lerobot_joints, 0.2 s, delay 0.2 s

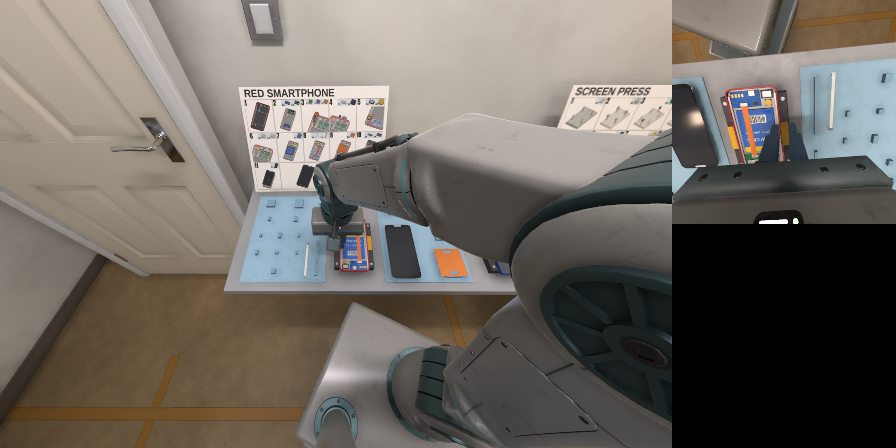R joints -93 6 -37 126 5 49 28, 251 305 54, 0 0 -100, -43 90 0, 12. Torso joints 405. Base. Head 26 55. Camera -11 181 553, 52 25 -82, 44 -90 0
{"j1.pos": -93.5, "j2.pos": 6.0, "j3.pos": -37.4, "j4.pos": 126.0, "j5.pos": 4.6, "j6.pos": 49.2, "j7.pos": 27.5, "grip.pos": 11, "t1.pos": 404.9, "forward.pos": 0.0, "left.pos": 0.0, "turn_left.pos": 0.0, "pan.pos": 25.9, "tilt.pos": 54.9}

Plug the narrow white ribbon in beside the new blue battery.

{"j1.pos": -100.3, "j2.pos": 12.2, "j3.pos": -35.1, "j4.pos": 121.7, "j5.pos": 9.2, "j6.pos": 48.6, "j7.pos": 34.0, "grip.pos": 11, "t1.pos": 404.6, "forward.pos": -0.2, "left.pos": 0.1, "turn_left.pos": 0.0, "pan.pos": 25.8, "tilt.pos": 54.9}
